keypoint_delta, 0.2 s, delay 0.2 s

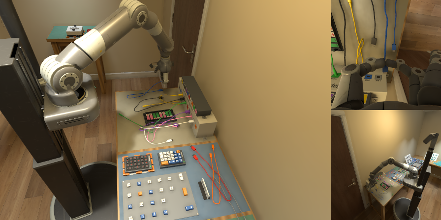R 37 797 1166, 0 100 4, -26 -4 97, 0, tips 0 -13 158, 30 118 163, 0 9 160, -30 118 163. Base. Camera 1716, 4 68 73, 100 -7 0

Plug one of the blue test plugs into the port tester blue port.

R542533452499500494499500503t500503498i500500500m500495497r500500500 B500500500
